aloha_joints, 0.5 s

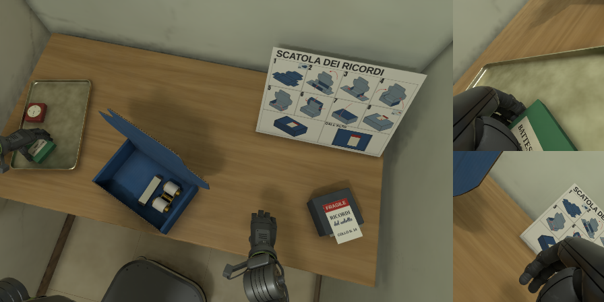R joints 64 74 -45 125 72 -67 30, 492 -253 914, 19 7 -98, 92 34 21, 26, tips 12 20 105, 18 58 105, 3 59 105, -11 59 102, -23 61 92. L joints 119 101 -118 101 94 -55 -11, 435 500 797, 1 -4 -100, -98 18 -2, 77, tips 13 7 104, 18 -83 105, 3 -83 105, -11 -83 102, -23 -79 90. Torso joints 531. Base. Camera 384 -226 1769, 30 15 -94, 43 -90 -1
[2.085, 1.765, -2.053, 1.770, 1.638, -0.965, -0.190, 0.96, 0.013, 0.007, 0.104, 0.018, -0.083, 0.105, 0.003, -0.083, 0.105, -0.011, -0.083, 0.102, -0.023, -0.079, 0.090, 1.116, 1.287, -0.784, 2.187, 1.254, -1.174, 0.529, 0.32, 0.012, 0.020, 0.105, 0.018, 0.058, 0.105, 0.003, 0.059, 0.105, -0.011, 0.059, 0.102, -0.023, 0.061, 0.092, 0.531, 0.000, 0.000, 0.000]

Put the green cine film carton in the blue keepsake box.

[2.098, 1.763, -1.996, 1.772, 1.646, -1.032, -0.178, 0.77, 0.011, -0.012, 0.107, 0.018, -0.074, 0.107, 0.003, -0.076, 0.105, -0.010, -0.080, 0.102, -0.023, -0.077, 0.091, 1.116, 1.287, -0.784, 2.187, 1.254, -1.173, 0.529, 0.32, 0.012, 0.020, 0.105, 0.018, 0.058, 0.105, 0.003, 0.059, 0.105, -0.011, 0.060, 0.102, -0.023, 0.061, 0.092, 0.531, 0.000, 0.000, 0.000]
